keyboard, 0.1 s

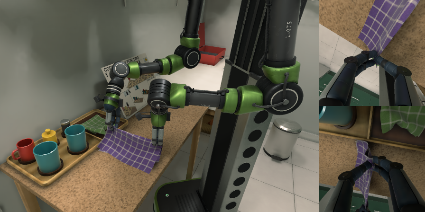R -177 498 718, -2 100 -10, 24 10 96, 0, tips 0 -8 146, 12 5 147, -12 5 147. L 16 494 611, 0 99 -12, 4 12 99, 0, tips 0 14 142, 12 3 145, -12 1 142. Base. Camera 592, 2 47 88, 100 -5 0

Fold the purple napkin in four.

R> d7 f8 w13 k2 L> d7 f8 w13 k2
